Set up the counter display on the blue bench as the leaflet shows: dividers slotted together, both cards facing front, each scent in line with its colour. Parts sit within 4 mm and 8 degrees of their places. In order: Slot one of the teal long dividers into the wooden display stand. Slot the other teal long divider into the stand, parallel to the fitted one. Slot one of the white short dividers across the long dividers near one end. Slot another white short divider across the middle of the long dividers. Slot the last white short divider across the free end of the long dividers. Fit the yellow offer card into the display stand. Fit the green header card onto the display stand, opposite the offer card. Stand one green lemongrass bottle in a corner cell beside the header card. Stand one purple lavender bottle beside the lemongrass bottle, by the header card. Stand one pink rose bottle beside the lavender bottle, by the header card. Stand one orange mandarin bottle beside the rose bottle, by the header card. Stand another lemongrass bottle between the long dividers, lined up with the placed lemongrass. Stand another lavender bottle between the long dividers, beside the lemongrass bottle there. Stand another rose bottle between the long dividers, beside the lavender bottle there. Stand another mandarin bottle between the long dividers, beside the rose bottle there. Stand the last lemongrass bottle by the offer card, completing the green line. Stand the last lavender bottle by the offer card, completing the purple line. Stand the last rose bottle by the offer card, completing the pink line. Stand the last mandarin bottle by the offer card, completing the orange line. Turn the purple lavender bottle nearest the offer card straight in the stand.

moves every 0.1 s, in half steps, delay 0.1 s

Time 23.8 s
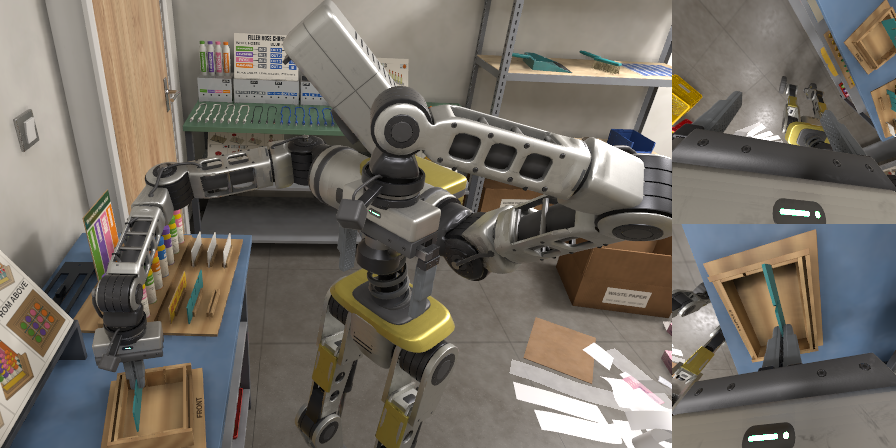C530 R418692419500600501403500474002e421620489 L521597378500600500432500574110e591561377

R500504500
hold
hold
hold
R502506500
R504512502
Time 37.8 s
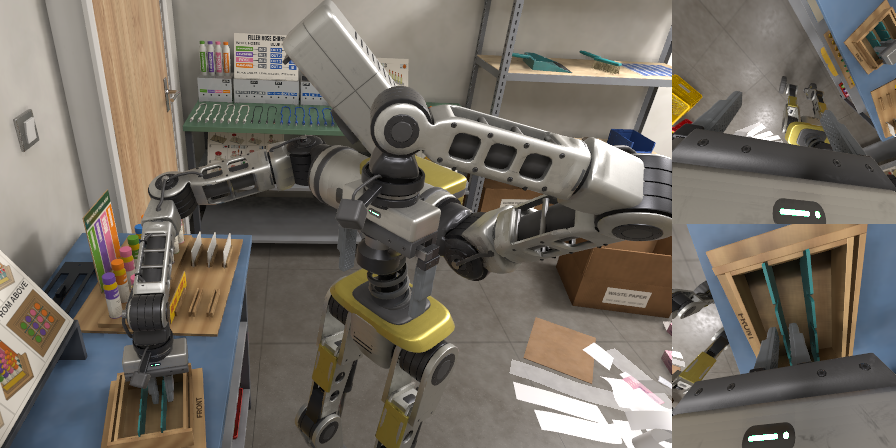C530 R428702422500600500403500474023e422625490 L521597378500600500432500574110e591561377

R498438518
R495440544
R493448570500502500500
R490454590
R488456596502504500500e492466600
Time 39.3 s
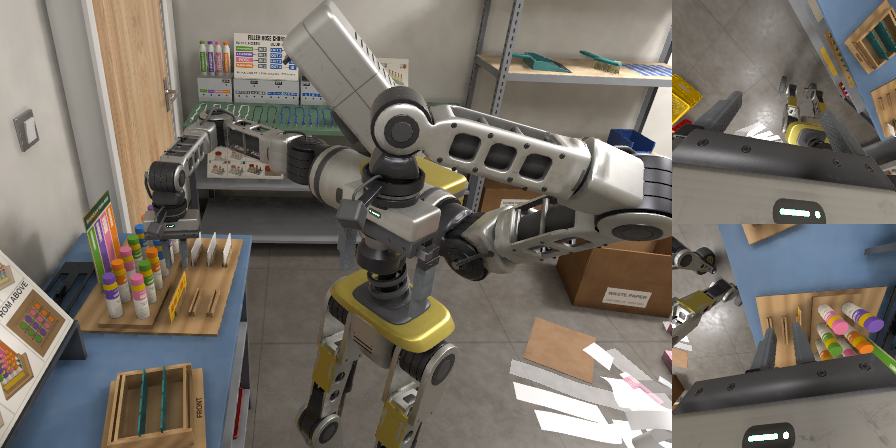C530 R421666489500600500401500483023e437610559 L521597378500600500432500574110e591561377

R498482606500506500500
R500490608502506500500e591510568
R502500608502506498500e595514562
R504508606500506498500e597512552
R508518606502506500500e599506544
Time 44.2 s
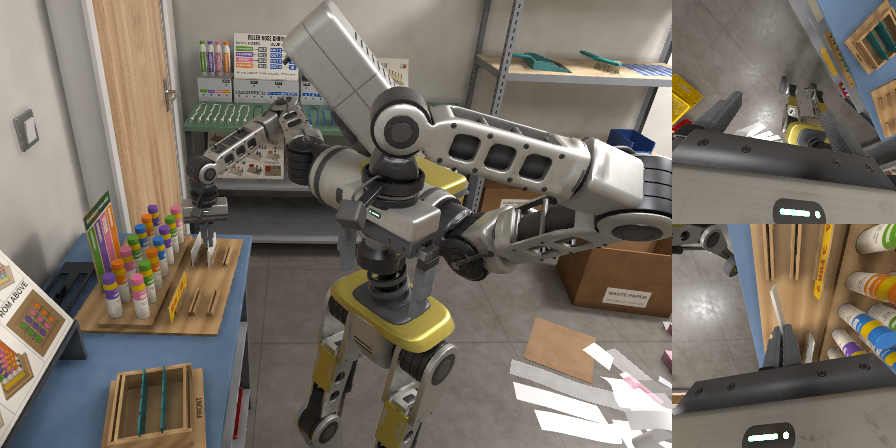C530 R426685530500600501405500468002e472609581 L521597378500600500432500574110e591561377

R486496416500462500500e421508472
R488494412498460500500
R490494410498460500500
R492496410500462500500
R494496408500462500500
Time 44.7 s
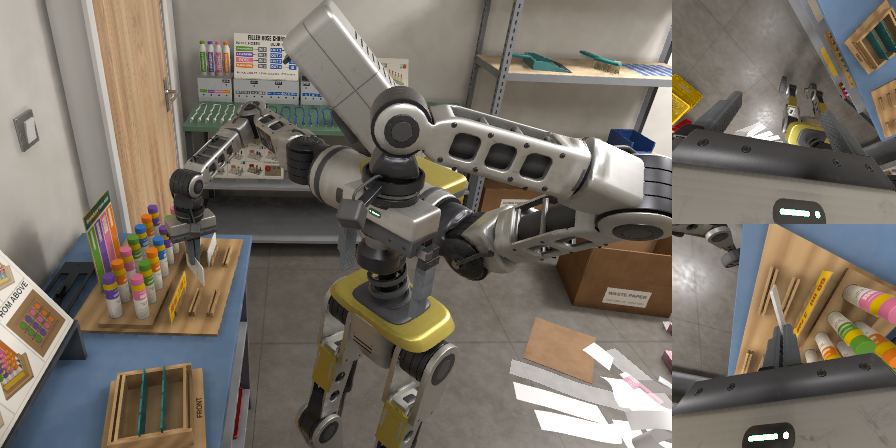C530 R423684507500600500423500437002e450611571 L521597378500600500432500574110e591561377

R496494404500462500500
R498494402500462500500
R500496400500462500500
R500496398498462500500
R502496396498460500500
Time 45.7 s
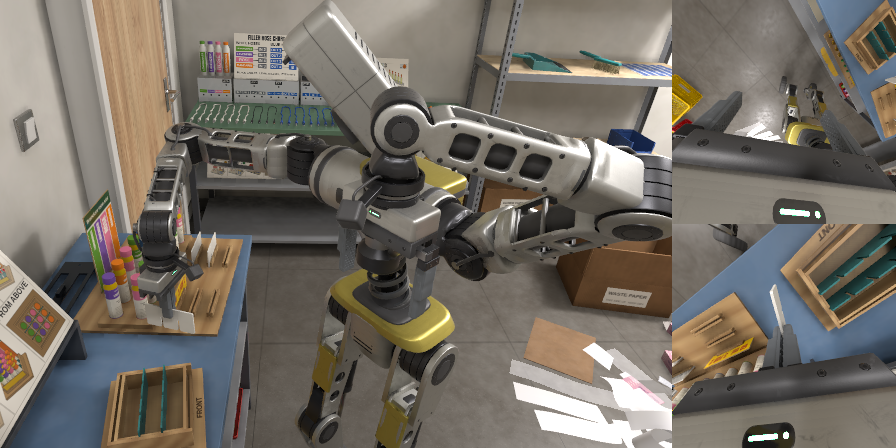C530 R423682454500600501483501401002e419612524 L521597378500600500432500574110e591561377

R506496406498462500500
R506496406500460500500
R506496404500462500500
R508498398498468500500
R508502396498474500500e518504396
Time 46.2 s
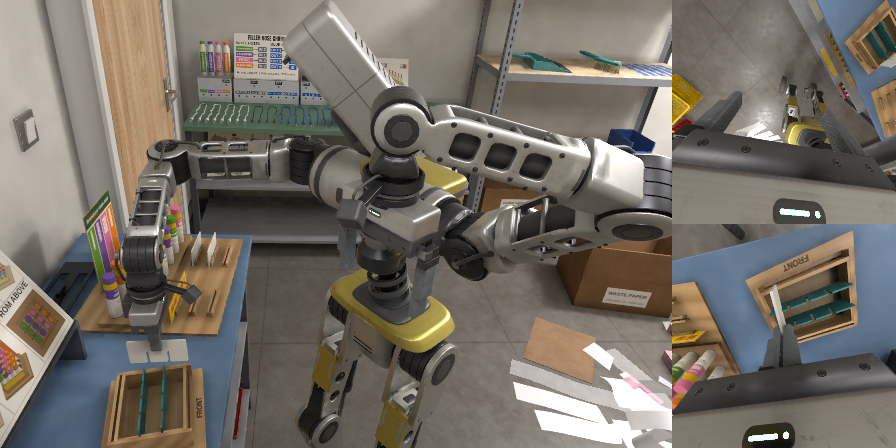C530 R425681428500600501517501401002e418614498 L521597378500600500432500574110e591561377

R506516406498484502500e522506408
R504532422498492502500
R503538454
R502534480
R500520496500500500500
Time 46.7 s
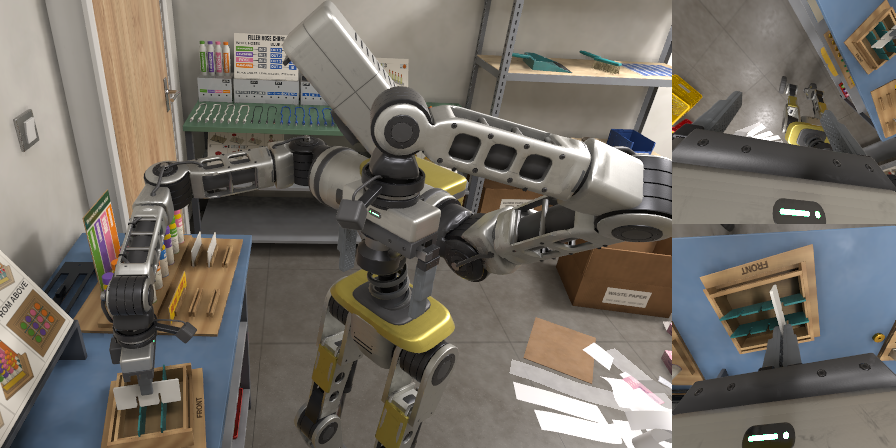C530 R426688411499600500525500403002e423617481 L521597378500600500432500574110e591561377

hold
hold
hold
R498506502
R500516502498500500500
R500528502
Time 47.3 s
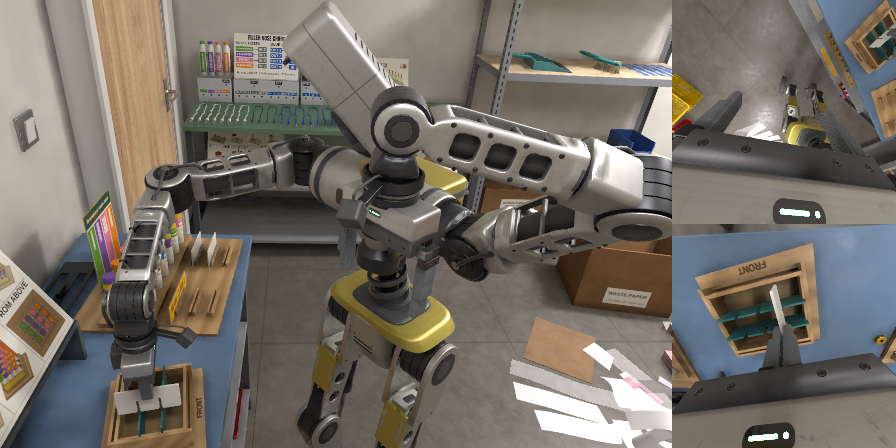C530 R426690411500600500525500403002e424619481 L521597378500600500432500574110e591561377

R500536500
R500540500
R500540500
R500538500
R500534500
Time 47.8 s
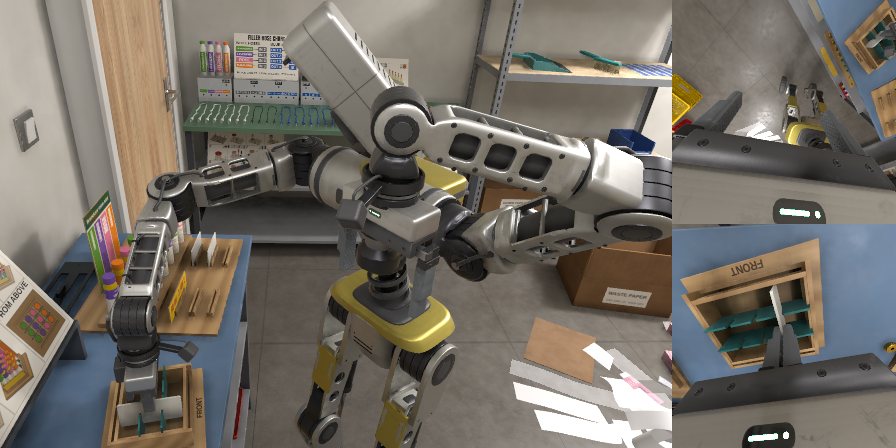C530 R426699411500600500526500403002e425624480 L521597378500600500432500574110e591561377

R500524500
R500516500500500500514
hold
hold
hold
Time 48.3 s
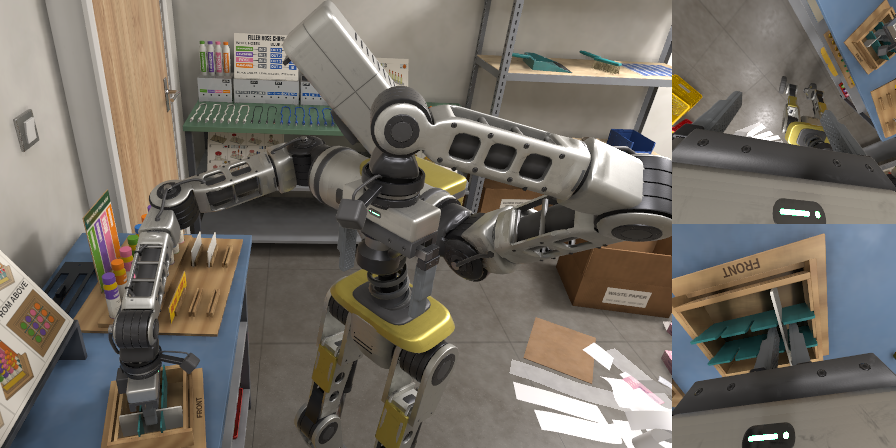C530 R426704411500600500526500403016e426626480 L521597378500600500432500574110e591561377

hold
hold
hold
R500486500
R500470500500500500507e494476506
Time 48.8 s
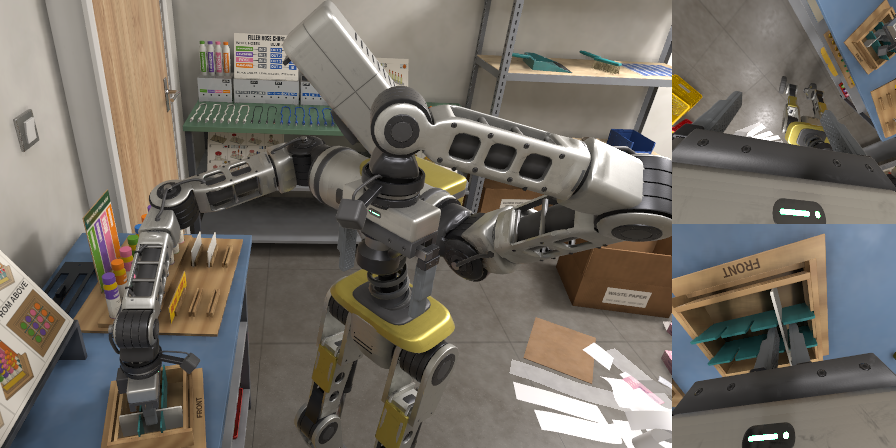C530 R426703411500600500526500403016e425626480 L521597378500600500432500574110e591561377

R498450508
R496438522
R493440548500504500500
R490450576500510500500
R488456594500518498500
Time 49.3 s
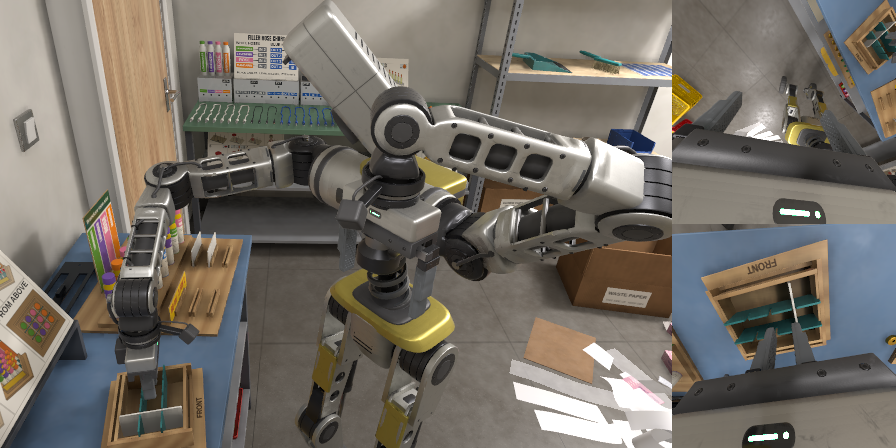C530 R425689421499600499522499403023e420617491 L521597378500600500432500574110e591561377

R488458598500524498500
R488458600502530500500e488470600
R486458602502534500500e498470602 Le500500500
R488458604502536498500
R486458602500536498500
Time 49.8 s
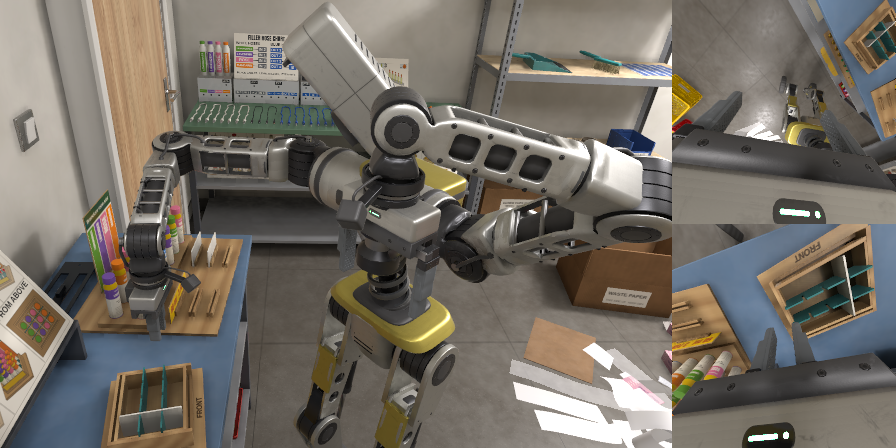C530 R421678448499600499495499400023e418611519 L521597378500600500432500574110e591561377

R488460602502536500500
R486458602502534500500
R488460604502534500500
R488464604500534498500
R490470604500534498500
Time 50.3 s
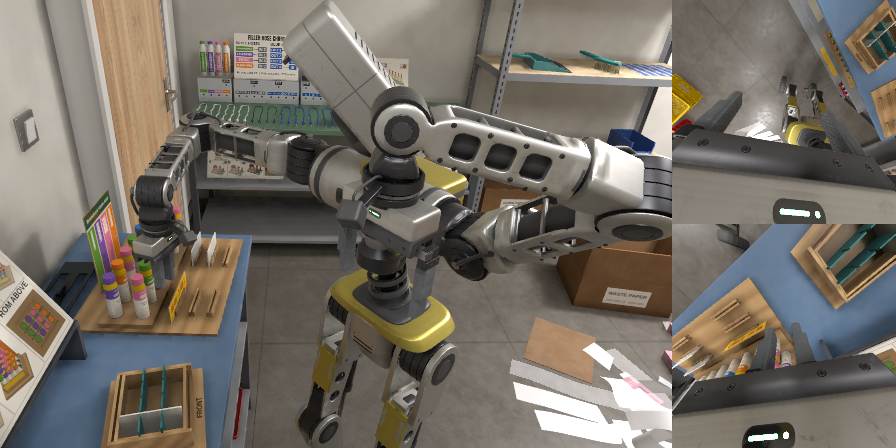C530 R418667475500600499464499407023e428609547 L521597378500600500432500574110e591561377

R490474606502534500500
R492480606502536500500
R494488606502538500500
R494494604502538500500
R496502602500538500500e581518558
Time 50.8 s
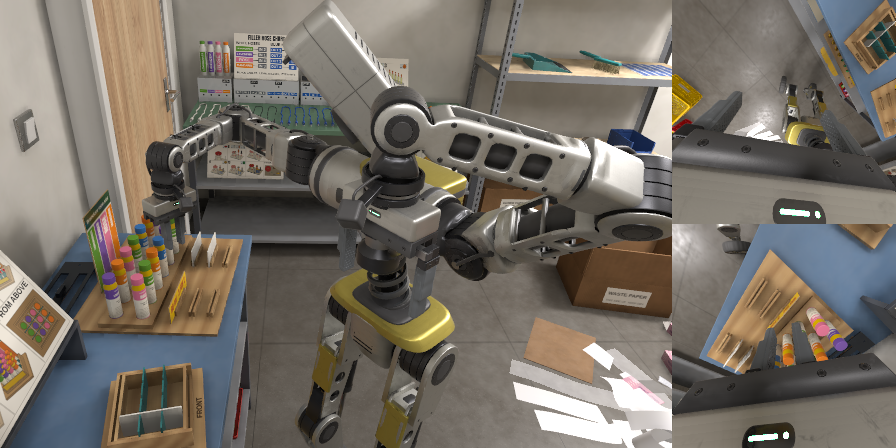C530 R417663503500600500435499424023e447611569 L521597378500600500432500574110e591561377

R498510598500538500500e579522548
R500518594500538500500e579518542
R502524590502538500500
R504532586502536500500
R506540584502536500500
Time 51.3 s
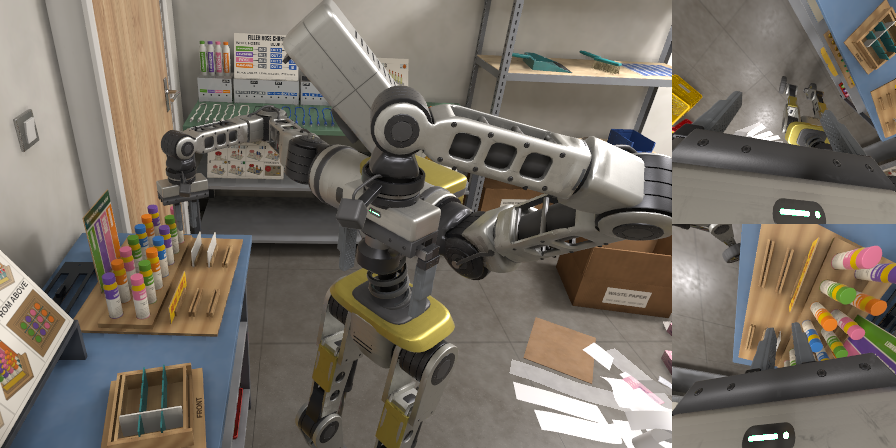C530 R417668528500600500413500451023e468615580 L521597378500600500432500574110e591560377

R508548584500536500500
R508554588500536500500e562506515
R510558590500536500500e554510509
R508562588500534500500e548510507
R508564584500530500500e536510503
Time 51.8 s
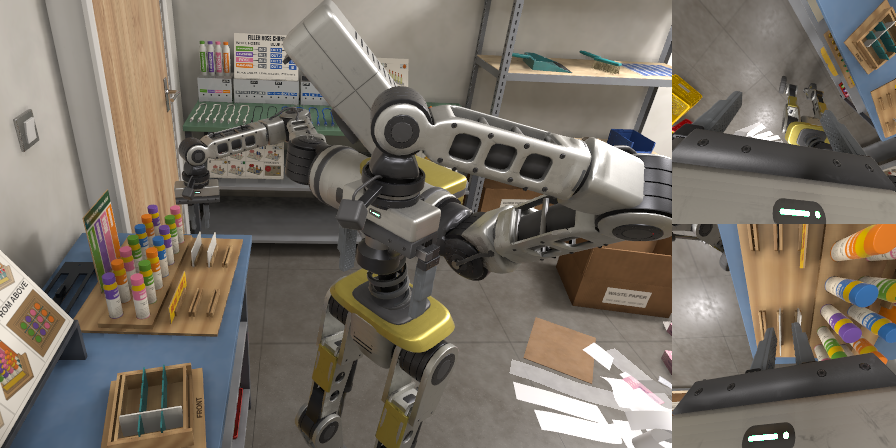C530 R419682551500600500402500482023e483616583 L521597378500600500432500574110e591561377

R507566572502524500500e526514501
R507566556502520500500
R505552532500514502500
R500534512500508502500
R500516502
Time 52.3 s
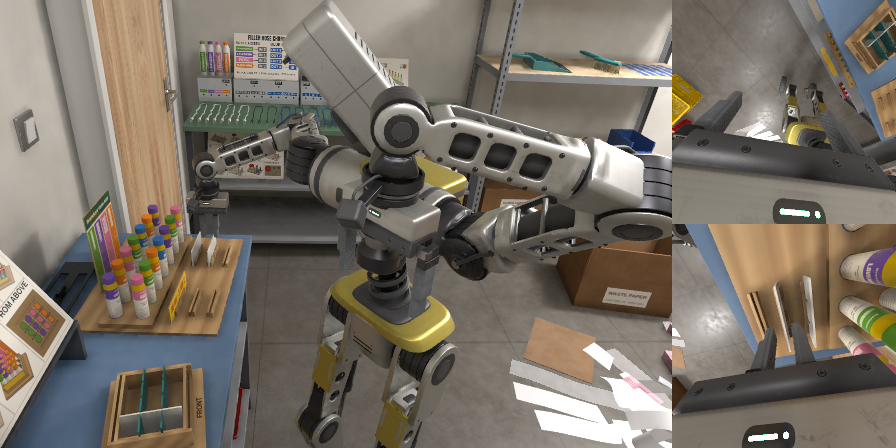C530 R421697564500600500400500498023e487619583 L521597378500600500432500574110e591561377

hold
hold
hold
R500506500
R500516500500500498500
R500528500
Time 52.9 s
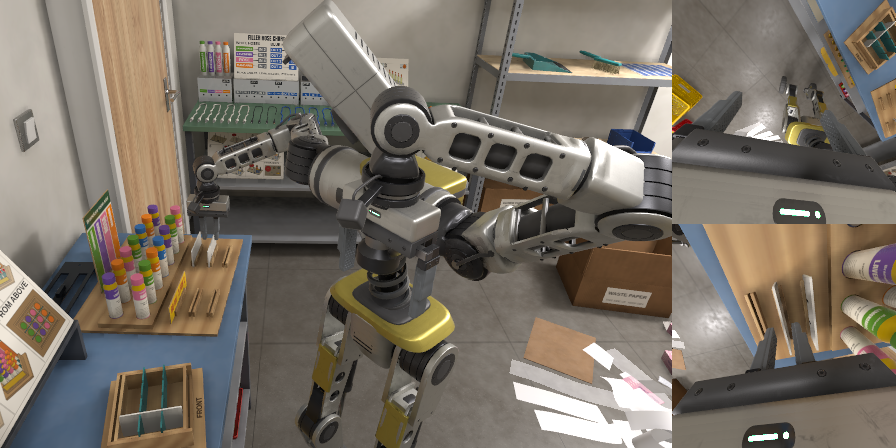C530 R421699564500600500400500498023e486620583 L521597378500600500432500574110e591561377

R500534498
R500530500
R500520500e496510498
R500510500e500512498
Re502504500
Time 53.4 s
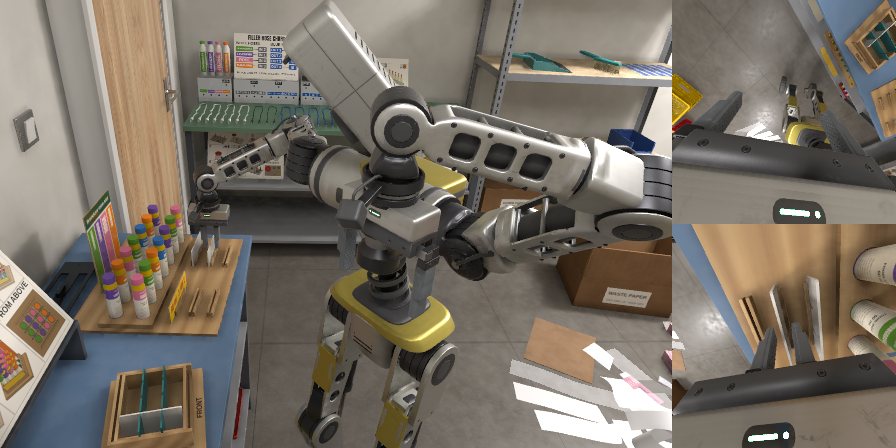C530 R421706563500600500400500498023e484622583 L521597378500600500432500574110e591561377

hold
R500500500500500500477
hold
hold
hold
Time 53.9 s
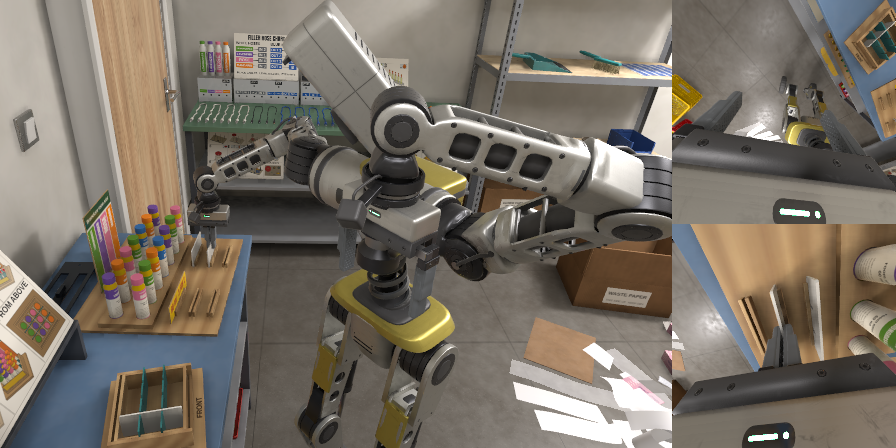C530 R421706564500600500400500498002e484622583 L521597378500600500432500574110e591561377

hold
hold
R500486500
R500470500
R502454500
R502442498e518484504
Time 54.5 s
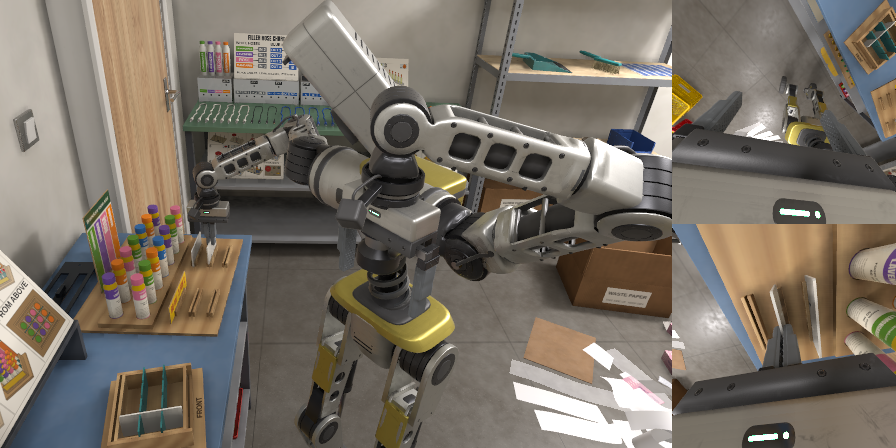C530 R421700564500600500400500498002e485620583 L521597378500600500432500574110e591561377

R506420496e524484504
R510406492e526482503
R507416470500496500500e510484502
R501436446500492500500
R490462418500482498500
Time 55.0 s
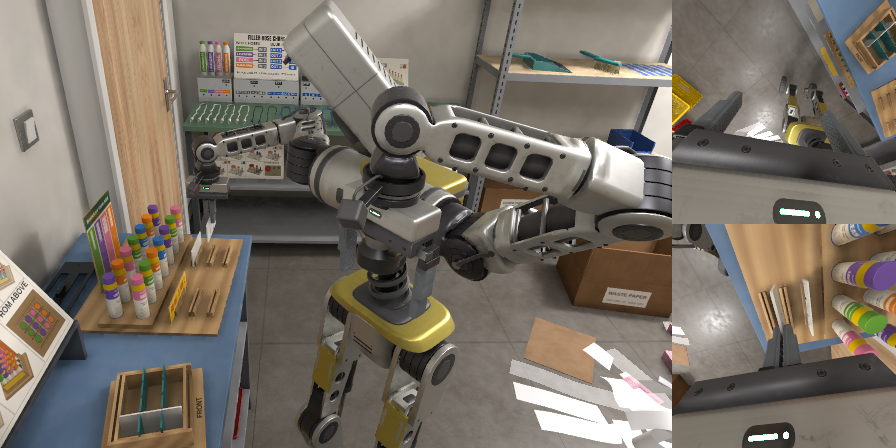C530 R422680557500600500400500495002e489615584 L521597378500600500432500574110e591561377

R486484400500474498500
R486494398500466500500e434502491
R488496404498462500500
R490496408498462500500
R492498408500462500500
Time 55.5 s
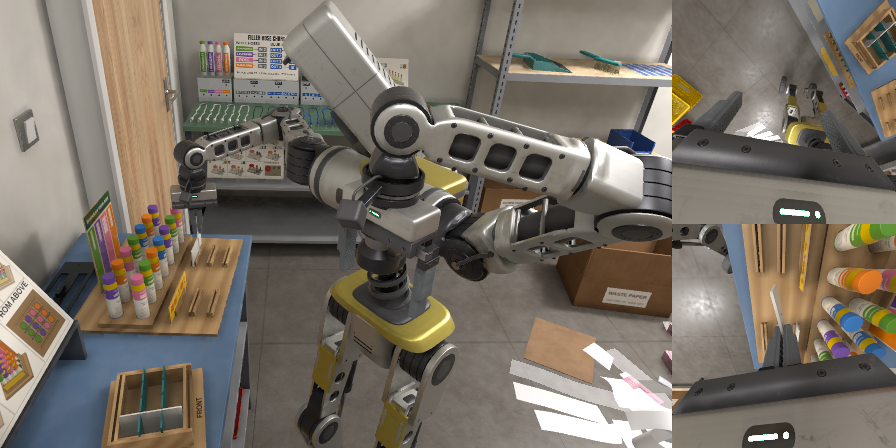C530 R419677532500600500406500466002e471614581 L521597378500600500432500574110e591561377

R492498408500460500500
R494498408498460500500
R496498408498462500500
R498496408500462500500
R498496408500462500500
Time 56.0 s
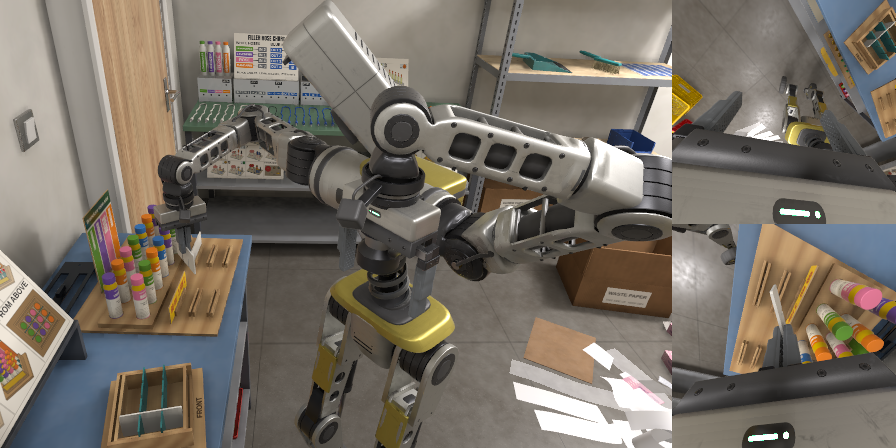C530 R418676507500600500424500435002e450612571 L521597378500600500432500574110e591561377

R498498408498462500500
R500498408498460500500
R502496408500460500500
R504496406500462500500e436488421
R504498406498462500500e444484419 Le502496498
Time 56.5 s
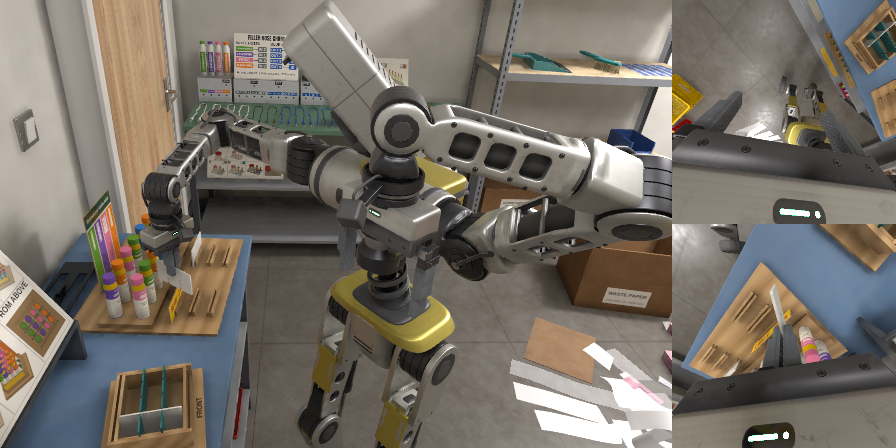C530 R418675483500600501452501412002e431610552 L521597378500600500432500574110e591560377

R506498408498462502500
R508496408500462502500
R510496406500460500500
R510498406498460500500
R508498408498462500500e478494408
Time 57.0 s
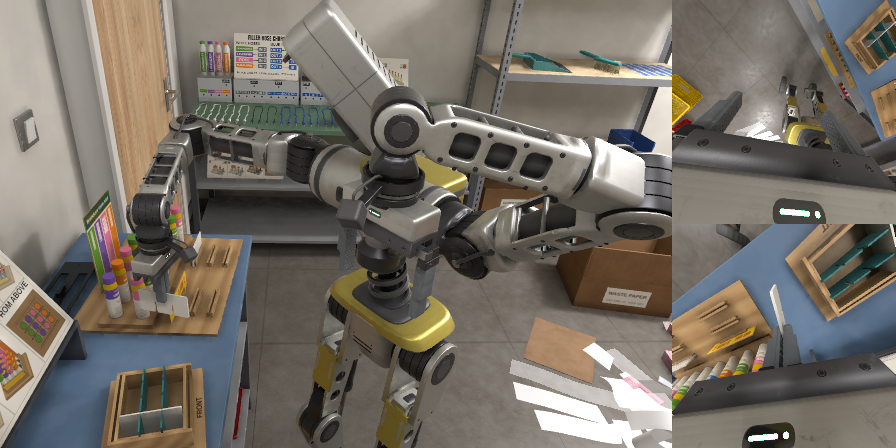C530 R420675458500600500487500401002e420608529 L521597378500600500432500574110e591560377

R508498408500462500500e484488404
R510496404500462500500
R510498402498462500500
R510510402498468500500
R510526408500476500500
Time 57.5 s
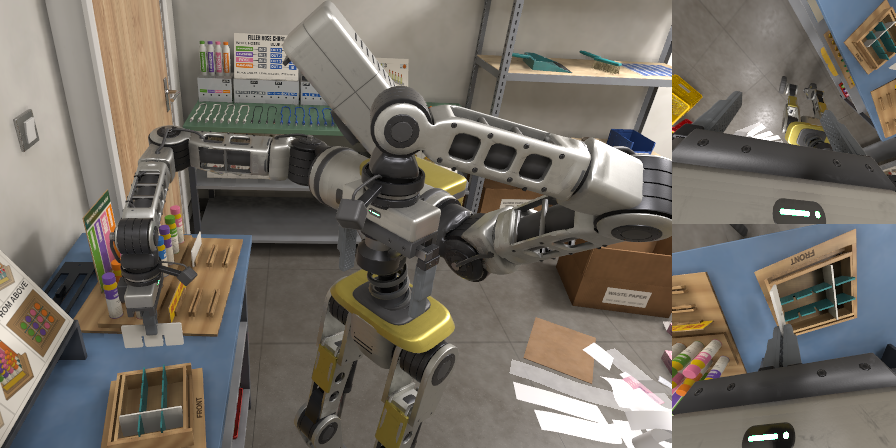C530 R422675432500600500520500402002e418608503 L521597378500600500432500574110e591561377

R509548428500488500500
R505562452498496500500
R502558476
R500542492
R500522500
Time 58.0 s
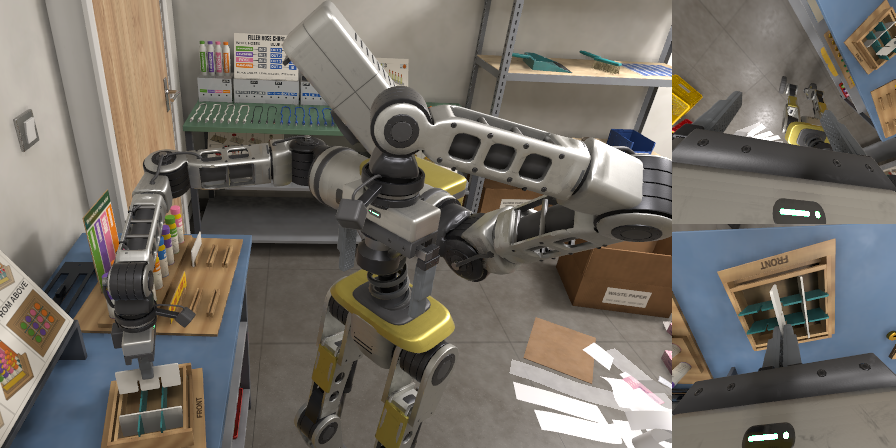C530 R423688420500600500526500403002e420615490 L521597378500600500432500574110e591561377

hold
hold
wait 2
R500506500
R500516500e502500496
R500528502
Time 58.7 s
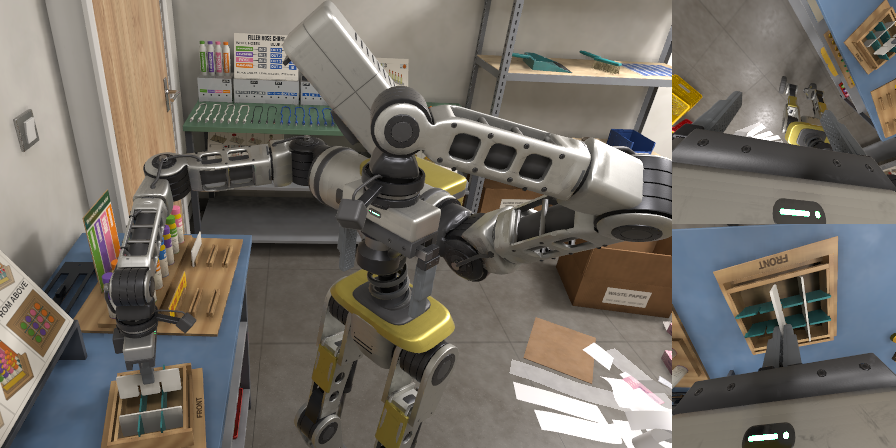C530 R423690420500600500526500403002e420616490 L521597378500600500432500574110e591561377

R500536500
R500542500
R500540500
R500536500
R500534500
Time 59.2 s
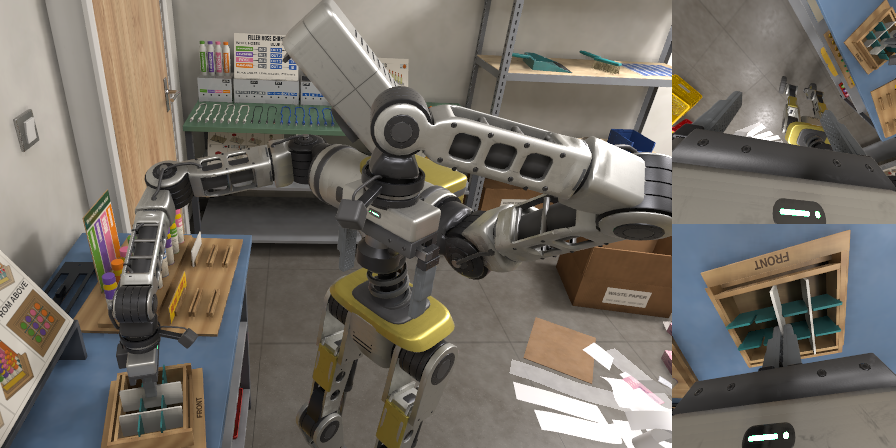C530 R423700421500600500526500403002e421621488 L521597378500600500432500574110e591560377

R498524500
R500516500498500500514
hold
R500502500
hold
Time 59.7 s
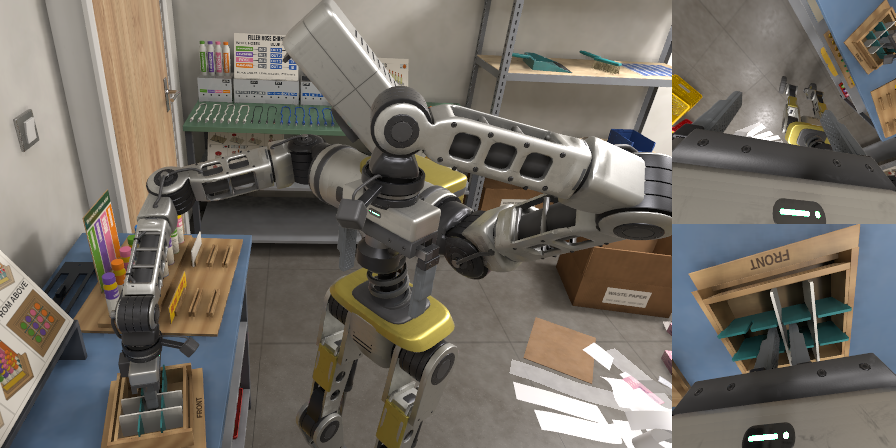C530 R423704420500600499526499403016e422623488 L521597378500600500432500574110e591560377

hold
hold
R500486500
R500468502502500500507
R500448510
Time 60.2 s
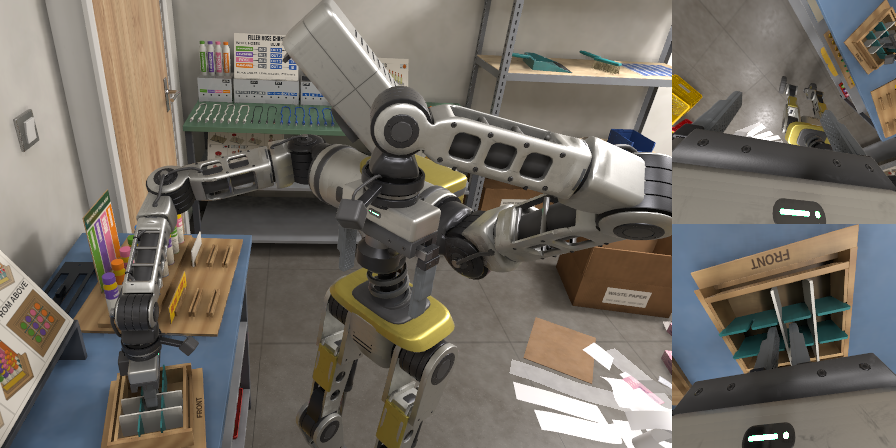C530 R423701421500600499526499403023e421621489 L521597378500600500432500574110e591560377

R500436524500502500500e487462528
R503436552500508500500e481454560
R504444580500512500500
R506450598500520500500
R506448602500528500500
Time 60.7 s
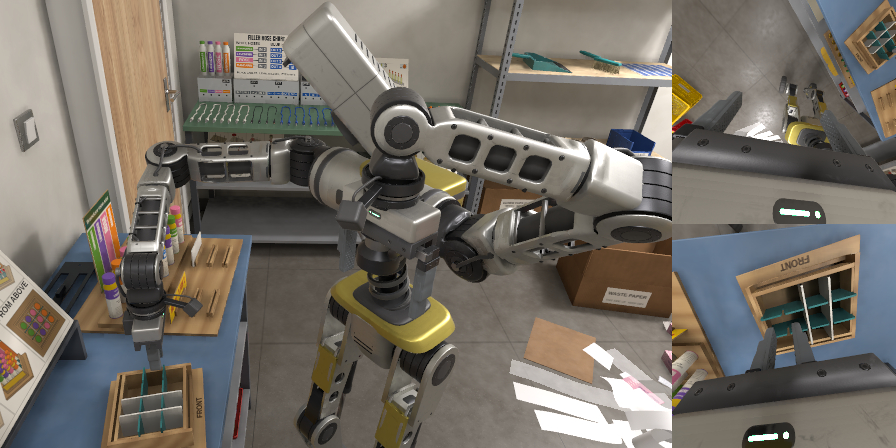C530 R424686436500600499517499402023e418612506 L521597378500600500432500574110e591561377

R506450602500534500500
R504450602500538500500
R504452604502538500500
R504454606502538500500
R502456606500538500500
